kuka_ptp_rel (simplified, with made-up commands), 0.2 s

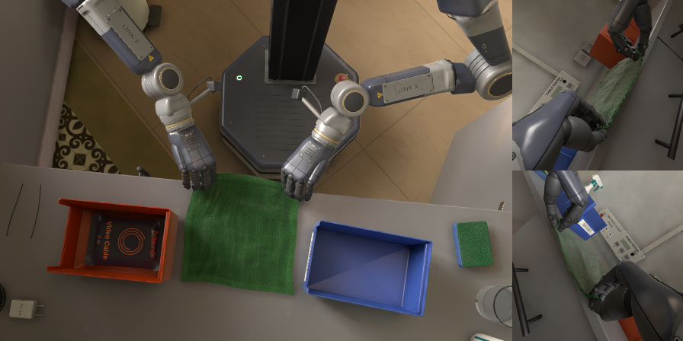R joints 97 71 -145 116 -69 -21 104, 389 -223 14, 52 3 -85, 71 54 45, 0, tips 16 37 124, 21 52 126, 4 50 125, -13 47 121, -28 49 109. L joints 55 35 -126 109 -32 -48 54, 404 -32 15, 51 -11 -85, -62 64 -45, 0, tips 16 -36 124, 21 -51 126, 4 -48 125, -13 -47 122, -28 -49 110. Torso joints 560. Camera 562 -104 1067, -18 -1 -98, -2 100 0

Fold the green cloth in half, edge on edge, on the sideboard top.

R: PTP_REL {A1 -1.30, A2 0.87, A3 -0.40, A4 1.20, A5 3.57, A6 -2.72, A7 -3.21}
L: PTP_REL {A1 -1.18, A2 0.11, A3 1.25, A4 0.61, A5 1.43, A6 -1.18, A7 -1.60}
L: SET_middle({middle_x -0.1, middle_y 1.3, middle_z 0.1})
